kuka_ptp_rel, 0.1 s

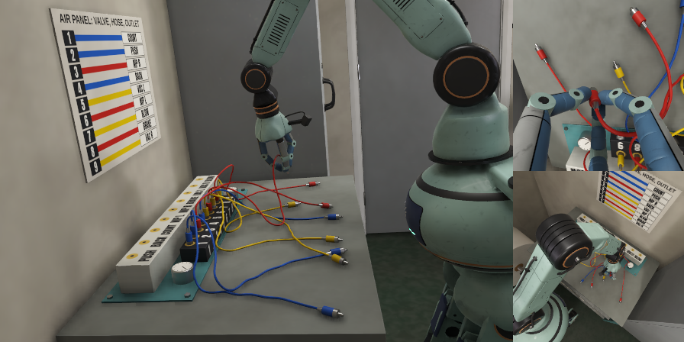R joints 15 28 114 -19 41 -54, 399 -164 957, -14 -20 -97, 57 79 -25, 7, tips 0 -19 146, 7 4 145, -6 4 145. Torso joints 322. Base. Camera 253 1000 1271, 18 -95 -26, -98 -16 -11

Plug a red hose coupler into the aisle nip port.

PTP_REL {A1 0.19, A2 -1.46, A3 -1.44, A4 3.73, A5 2.97, A6 4.96}
GRIP(0.0)
SET_index({index_x 1.0, index_y 0.0, index_z 1.0})
SET_middle({middle_x -0.9, middle_y 0.5, middle_z 0.9})
